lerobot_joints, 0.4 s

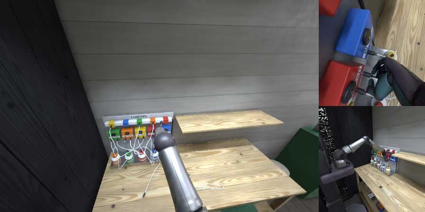R joints -12 72 -17 52 19 33 106, 804 78 233, 52 55 -65, 0 -76 -65, 6, tips 17 32 106, 18 62 108, 7 43 74, -10 40 66, -21 39 59. Torso joints 917. Base. Camera 35 143 1011, 87 -11 -47, -13 -99 0
{"j1.pos": -12.3, "j2.pos": 71.7, "j3.pos": -16.6, "j4.pos": 52.4, "j5.pos": 19.3, "j6.pos": 33.3, "j7.pos": 105.9, "grip.pos": 6, "thumb_x.pos": 17.1, "thumb_y.pos": 31.8, "thumb_z.pos": 106.5, "index_x.pos": 18.1, "index_y.pos": 62.1, "index_z.pos": 108.2, "middle_x.pos": 6.6, "middle_y.pos": 43.3, "middle_z.pos": 73.9, "ring_x.pos": -9.6, "ring_y.pos": 40.0, "ring_z.pos": 65.7, "little_x.pos": -21.3, "little_y.pos": 38.6, "little_z.pos": 59.2, "t1.pos": 917.1, "forward.pos": 0.0, "left.pos": 0.0, "turn_left.pos": 0.0}

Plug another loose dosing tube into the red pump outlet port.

{"j1.pos": -12.3, "j2.pos": 71.6, "j3.pos": -16.6, "j4.pos": 52.5, "j5.pos": 19.3, "j6.pos": 33.3, "j7.pos": 105.9, "grip.pos": 0, "thumb_x.pos": 17.1, "thumb_y.pos": 36.8, "thumb_z.pos": 106.5, "index_x.pos": 18.6, "index_y.pos": 54.1, "index_z.pos": 108.4, "middle_x.pos": 6.6, "middle_y.pos": 43.7, "middle_z.pos": 73.4, "ring_x.pos": -9.6, "ring_y.pos": 39.9, "ring_z.pos": 65.7, "little_x.pos": -21.1, "little_y.pos": 38.7, "little_z.pos": 59.3, "t1.pos": 917.1, "forward.pos": 0.1, "left.pos": 0.0, "turn_left.pos": 0.0}
